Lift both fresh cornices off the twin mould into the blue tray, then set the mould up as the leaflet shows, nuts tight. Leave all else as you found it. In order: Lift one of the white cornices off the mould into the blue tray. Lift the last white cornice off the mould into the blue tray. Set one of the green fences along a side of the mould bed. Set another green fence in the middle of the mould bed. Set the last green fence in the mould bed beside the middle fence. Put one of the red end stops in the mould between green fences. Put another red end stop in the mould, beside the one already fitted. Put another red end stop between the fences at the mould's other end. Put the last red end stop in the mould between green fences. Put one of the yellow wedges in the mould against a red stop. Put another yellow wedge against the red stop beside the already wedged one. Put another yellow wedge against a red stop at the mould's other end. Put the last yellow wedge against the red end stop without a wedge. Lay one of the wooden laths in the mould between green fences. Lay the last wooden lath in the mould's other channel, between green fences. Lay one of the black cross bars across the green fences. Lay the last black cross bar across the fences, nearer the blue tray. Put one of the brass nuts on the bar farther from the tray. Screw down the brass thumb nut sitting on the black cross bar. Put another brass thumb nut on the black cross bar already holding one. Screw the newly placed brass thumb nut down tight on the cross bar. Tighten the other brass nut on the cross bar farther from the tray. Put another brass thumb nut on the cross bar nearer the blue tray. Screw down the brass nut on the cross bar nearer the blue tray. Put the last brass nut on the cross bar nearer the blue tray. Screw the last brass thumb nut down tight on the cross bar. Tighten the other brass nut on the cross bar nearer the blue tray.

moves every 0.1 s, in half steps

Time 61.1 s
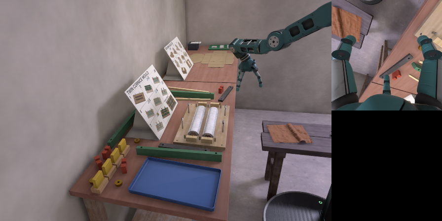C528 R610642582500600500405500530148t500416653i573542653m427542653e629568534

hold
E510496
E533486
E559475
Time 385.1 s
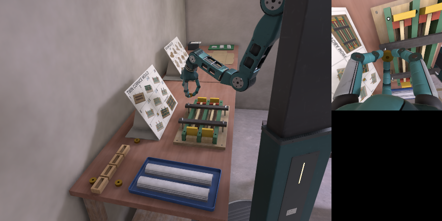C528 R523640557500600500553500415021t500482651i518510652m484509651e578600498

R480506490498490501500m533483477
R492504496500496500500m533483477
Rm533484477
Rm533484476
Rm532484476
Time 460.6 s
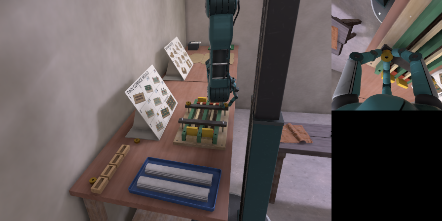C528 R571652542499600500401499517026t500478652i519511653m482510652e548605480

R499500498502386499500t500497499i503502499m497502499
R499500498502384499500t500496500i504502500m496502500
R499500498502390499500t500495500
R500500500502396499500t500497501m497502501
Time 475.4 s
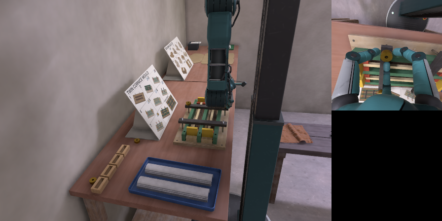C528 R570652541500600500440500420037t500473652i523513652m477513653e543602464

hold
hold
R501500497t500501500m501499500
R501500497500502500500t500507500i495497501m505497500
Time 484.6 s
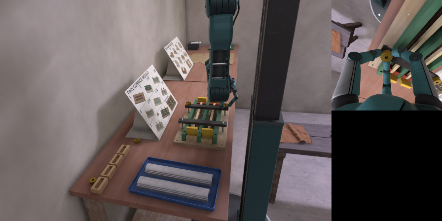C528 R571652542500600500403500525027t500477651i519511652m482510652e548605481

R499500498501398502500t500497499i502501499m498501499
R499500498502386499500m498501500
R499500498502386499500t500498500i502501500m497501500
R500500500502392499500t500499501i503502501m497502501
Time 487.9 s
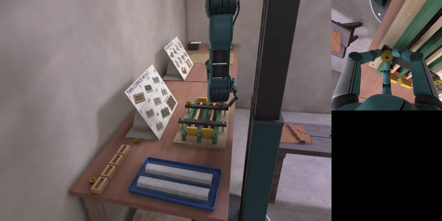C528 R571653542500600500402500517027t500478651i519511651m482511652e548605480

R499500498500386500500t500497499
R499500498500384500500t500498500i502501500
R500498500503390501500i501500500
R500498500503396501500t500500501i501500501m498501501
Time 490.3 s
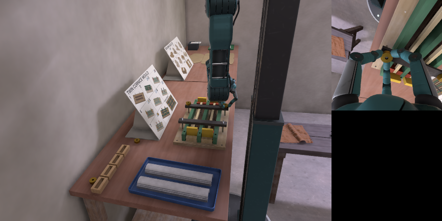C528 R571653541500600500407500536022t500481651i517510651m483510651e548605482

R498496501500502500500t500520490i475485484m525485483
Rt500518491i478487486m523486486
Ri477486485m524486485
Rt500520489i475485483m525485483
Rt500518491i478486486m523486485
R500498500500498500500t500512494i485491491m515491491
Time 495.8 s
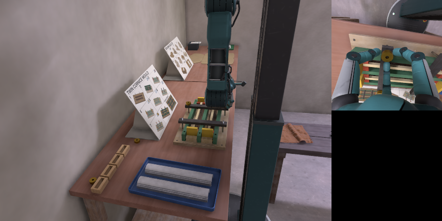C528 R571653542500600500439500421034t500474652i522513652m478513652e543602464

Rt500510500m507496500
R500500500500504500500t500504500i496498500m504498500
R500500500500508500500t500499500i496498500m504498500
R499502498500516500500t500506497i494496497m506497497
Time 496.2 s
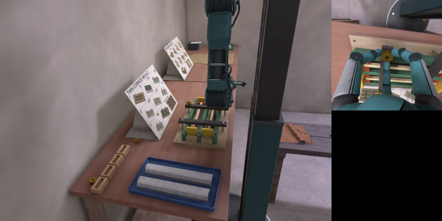C528 R571653541500600500436500423026t500478653i519511653m482510653e543602464

R499500498500526500500t500518492i481489489m519489489
R498500501499546503500t500524488i474485483m527484482
R498500501499566503500t500524487i473485482m528484481
R497500499500580500500t500526485i471483479m531482477
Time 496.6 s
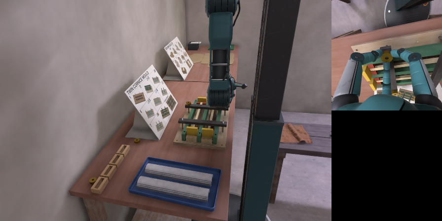C528 R571653541499600500413499451022t500481652i517510652m483510652e545603467

R496500501499582498500t500528484i468482476m533480474
R496498501500584500500t500529483i467481474m535480472
R498498501500584500500
R498498501500584500500
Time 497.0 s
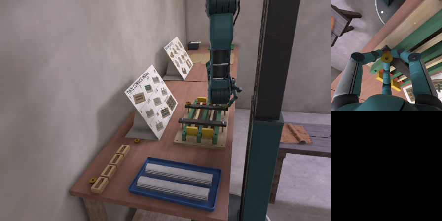C528 R571653541500600500400500507021t500482652i516509651m483510652e547604476

R496498501498580501500
R499498503498554501500
R499498503
R499498503500506500500
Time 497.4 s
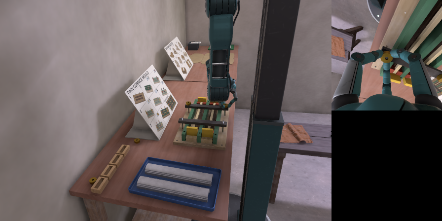C528 R571653541500600500407500536021t500482652i516509651m483510652e548605482

hold
Rt500523487i473485481m529482479
R499498503500500500500t500509496i489494494m512493494
R499498503500498500500t500499500i500500501m500500501
R499498503500492500500t500499500i501501500m499500500
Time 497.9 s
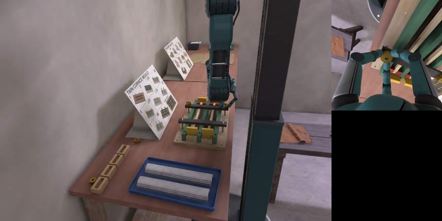C528 R571653541500600500406500534025t500480652i517510652m481511653e548605482

R499500503501484502500t500499500i501501500m499501500
R499500503501462502500t500499499i501501499m499501499
R499500503500438500500t500496499i503502499m497502499
R498500501500424500500t500495500i505503500m497502500
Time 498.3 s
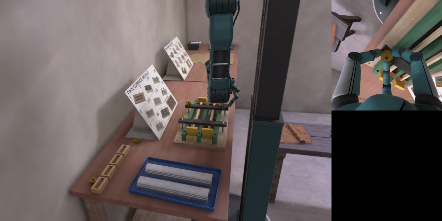C528 R571653542500600500400500502030t500476652i520511651m479512652e547604478

R499500498500420500500t500495500
R501500497502420499500t500498501i502501501m498501501
R500500500502424499500
R500500500502450499500
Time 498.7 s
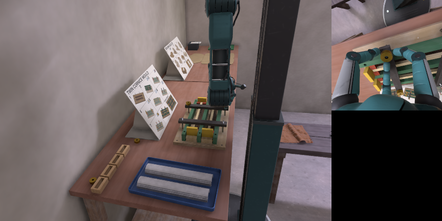C528 R571653541500600500413500450036t500473653i523513652m477513653e546603469

R500500500502478499500
R500500500
Ri501500500
Rt500503500i498499500m502499500
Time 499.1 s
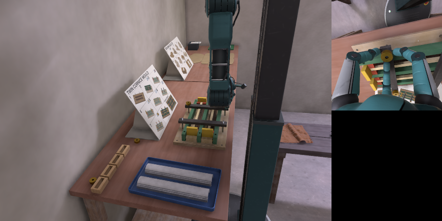C528 R571653542500600500416500446036t500473653i523513652m477513653e545603467

R500500500500502500500t500508500i494496500m505497500
Rt500505500i491495500
R500500500498504501500t500505500i496498500m505497500
R500500500498508501500t500500499i501500500m505497500
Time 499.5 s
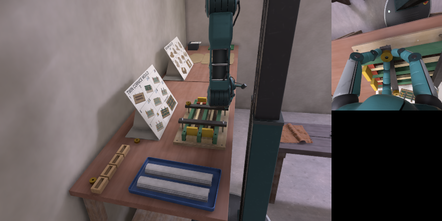C528 R571653541500600500415500448027t500478653i519511653m482510653e545603467

R500500500500516500500t500507497i493496496m506496497
R499500498500526500500t500518491i478487487m519489488
R500500500500544500500t500524488i471483481m526485482
R500500500500562500500t500524488i471483481m527485481
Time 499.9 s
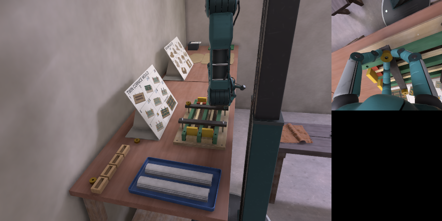C528 R571653541500600500405500469022t500480652i517510652m484509652e546604470

R500498500500572500500t500526486i469482478m530483478
R501498502500576500500t500529483i468481475m532481475
R503498501500578500500t500531481i467481474m533481473
R503498501500574500500
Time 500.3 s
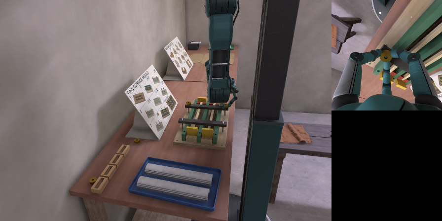C528 R570653542500600501402500521021t500479652i515509651m485509651e547604478

R504498499498552501500t500531482m532481474
hold
hold
R501498496500504500500
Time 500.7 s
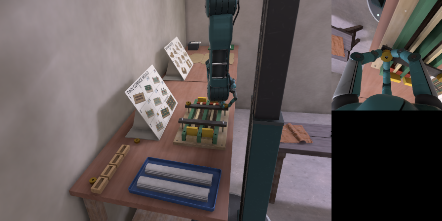C528 R571653542500600500406500535021t500480652i517510652m485509651e548605483

Ri466479473
hold
Rt500524487i471482480m527484481
R499498496500496500500t500510496i488492494m511493494
R499498496500492500500t500499500i500500501m500500501
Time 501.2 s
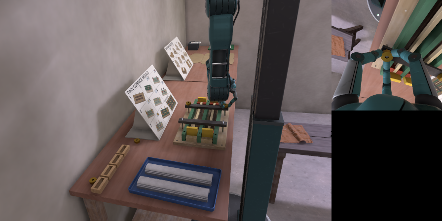C528 R571653542500600500407500536022t500480652i517510652m485509651e548605483

R499496496500488500500t500499500i501500500m499501500
R499494496498488501500t500498500i501500500m499501500
R499480498500486500500t500498499i501501499m499500499
R499468498500486500500t500495500i504502500m497502499
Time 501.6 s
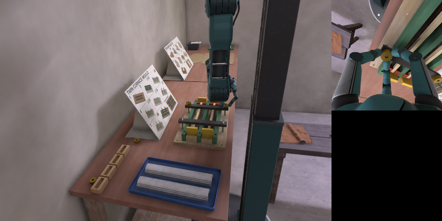C528 R571651542500600500404500527028t500477653i519511653m481511652e548605482

R499474498t500495500i505503500m495503500
hold
R500498500
hold
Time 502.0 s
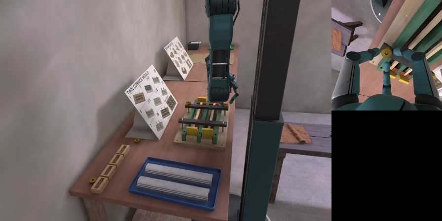C528 R571648541500600500403500523038t500473653i524514653m477513652e548605481

hold
R498498501500498500500
R496494501500496500500
R489492504500488500500
R481492507500478500500
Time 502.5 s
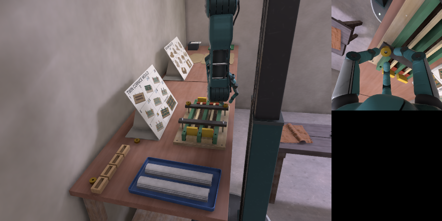C528 R570647542500600500402500520038t500472653i524514653m477514652e548605481

R473492508500468500500
R469492507500464500500
R467494508500462500500
R467496510500460500500
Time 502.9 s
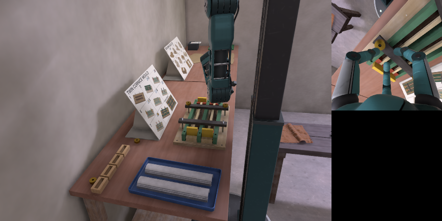C528 R565645543500600500400500499038t500472653i524514653m477514652e548604479

R467496510501460502500
R467496510501460502500
R467496510500462500500
R467496510500462500500
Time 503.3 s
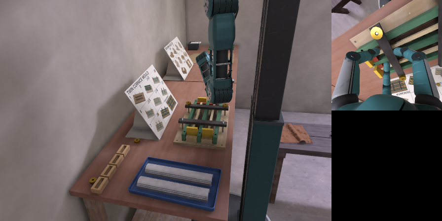C528 R558644545500600500404500470038t500472653i524514653m477514652e549604477

R465496509500460500500
R465498509501460502500
R467498510501462502500
R467498510501462502500
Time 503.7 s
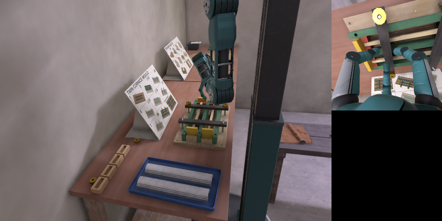C528 R551644547500600500416500445038t500472653i524514653m477514652e550604475

R467500510500462500500
R467500508500460500500
R467500508500460500500
R467500510501462502500
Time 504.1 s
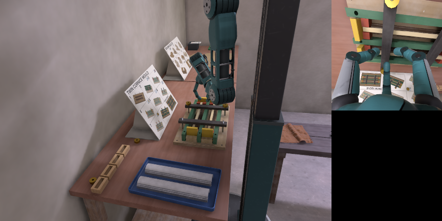C528 R543644549501600500438500422038t500472653i524514653m477514652e550604475

R467502510501462502500
R466502510501462502500
R465504509500460500500
R467504510500460500500
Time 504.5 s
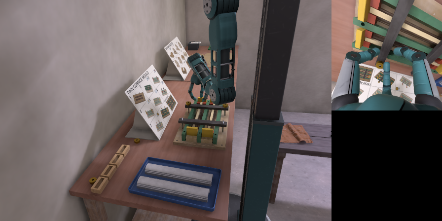C528 R536644551500600500462500408038t500472653i524514653m477514652e551604475

R467504510500462500500
R467502510501462502500
R467504508501462502500
R467504508501460502500
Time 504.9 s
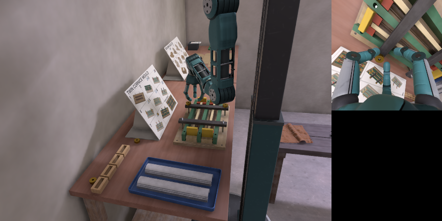C528 R529645553500600500489500401038t500472653i524514653m477514652e551604476

R467504510500460500500
R467506510500462500500
R471512508500468500500
R479520506501474502500
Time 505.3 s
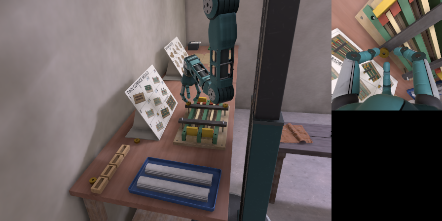C528 R522646555501600500516500401038t500472653i524514653m477514652e550604479

R486526503501484502500
R496530499
R498522501500498500500
R500514500
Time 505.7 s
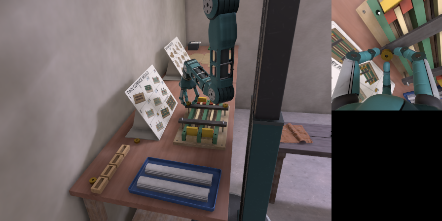C528 R521652555500600500523500403038t500472653i524514653m477514652e550604478

hold
hold
hold
Rt500505500i495497500m504498500
R500500500500502500500t500511500i491495500m509495500
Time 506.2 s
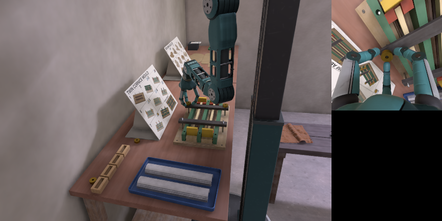C528 R521653555500600500523500403037t500473653i523514653m477513652e550604478

R500500500500504500500t500504498i495497498m505497498
R500500500500508500500t500514494i483490491m517490491
R500500500500516500500t500523487i472484480m527484481
R500498500500530500500t500529484i466480474m533481475
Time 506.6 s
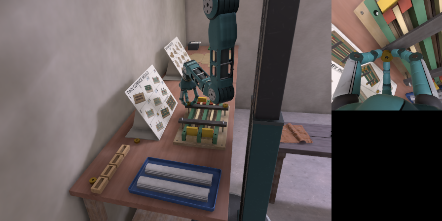C528 R521653555500600500517500402023t500480651i517510651m484510651e550604478

R500498500500560500500
R502498499500588500500
R501498497500604500500m531482477
R501498497500608500500
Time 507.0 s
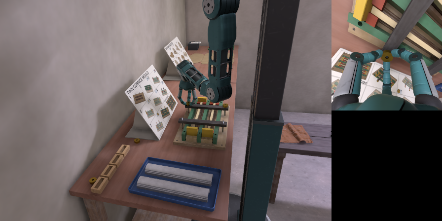C528 R521653556500600500473500404021t500481651i517510651m484509650e548605483

R501496497500610500500
R501496497500602500500
R501496497499566498500
R499496496497528499500
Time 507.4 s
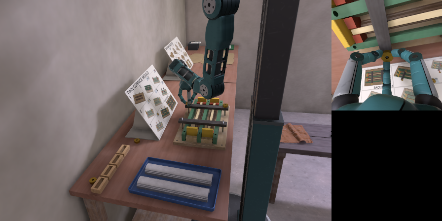C528 R521653556500600501416500446021t500481651i518510651m485509651e542604492

hold
hold
R501498496500498500500t500520489i473484482m524486484
R499498496500494500500t500507497i490494496m509495496
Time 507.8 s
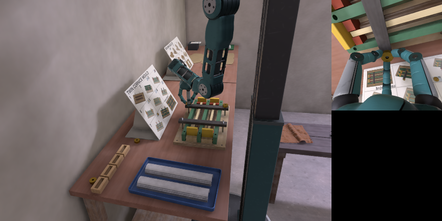C528 R521653556500600500413500450021t500481651i518510651m485509651e542604493

R499498496500490500500t500499500i500500501m500500501
R501498496499480503500t500499500i501500500m499500500
R501500496499454503500t500499499i501501499m499501499
R499500498500428500500t500499499i502501499m499501499
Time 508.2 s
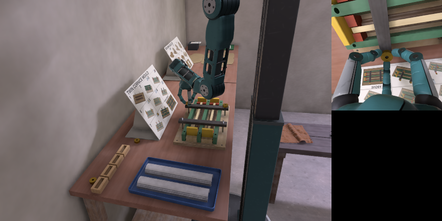C528 R521653556500600500419500441026t500479652i519511652m482510652e543604490

R499500498500414500500t500498499i503501499m499501499
R499500498500412500500t500498500i502501500
R500500500501414502500
R501500502503420501500
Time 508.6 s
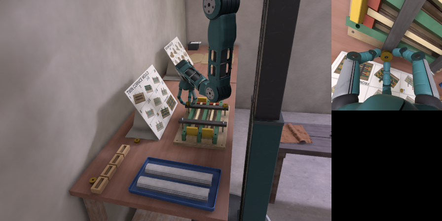C528 R521653555500600499466499406031t500476651i521512651m481511651e548605482

R501498502503448501500m499501500
Rt500499501i501500501m497501501
Rt500498501
Ri501501501m497502501
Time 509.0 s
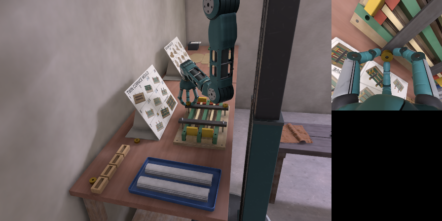C528 R521652556500600500495500400035t500474652i522513652m478513652e550605480

Rt500501500i499499500m500500501
Rt500507500i494496500m506497501
R499500498500502500500t500502500i496498499m503499500
R499500498500504500500t500511496i484491493m515491493
R500500500500508500500t500499500i501500500m503498500
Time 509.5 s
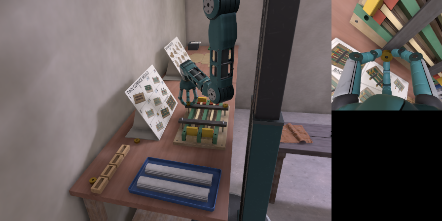C528 R521653555500600500494500400024t500479651i518510651m483510651e550605480

R500500500500516500500t500503499i495497498m505497498
R500500500499528498500t500514494i483490491m517490491
R500500500499548498500t500521489i474485483m525485483
R501500502500566500500t500522489i474485483m526485483
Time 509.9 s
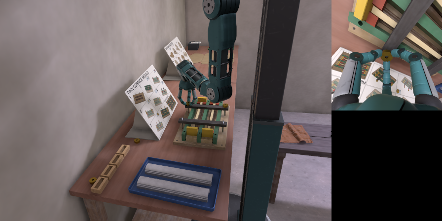C528 R520653556500600500468500405022t500480651i517510651m484509651e549605482

R502500499500576500500t500524487i471483479m528484480
R502500499500578500500t500526485i468481476m530482477
R501500497500580500500t500527484i466480474m531482475
R501500497498580501500
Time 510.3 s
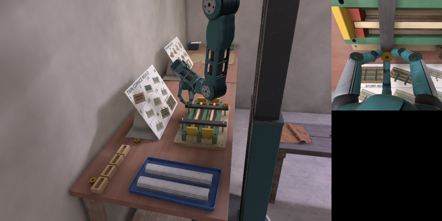C528 R521653556500600501424500435021t500481651i518510651m485509651e544604489

R501500497498580501500
R501498496498576501500
R501498496500550500500
R499498496500522500500
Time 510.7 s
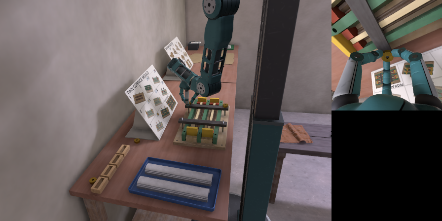C528 R521653556500600501404500471021t500481651i518511652m485509651e540603495

hold
hold
R498500494498502501500t500520490i473483482m524486484
R498500494498498501500t500507497i490494496m509495496
R498500494500492500500t500499500i500500501m499500500
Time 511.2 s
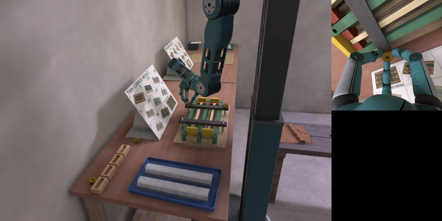C528 R521653556500600500404500471022t500481651i519511652m485509651e540603496

R498500494500482500500t500499500i501500500
R498500494500458500500t500499500i501501500m499501500
R499500496498434501500t500499499i502501499m499501499
R499500498498422501500t500498499i502501499m498501499
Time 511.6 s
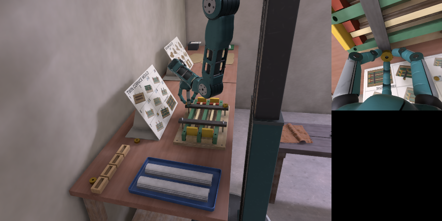C528 R521653556500600500416500446028t500478652i520512652m482510651e542604492

R499500498501418502500t500498499i502501500
R499500498503418501500
R502500499503424501500
R500500500500452500500
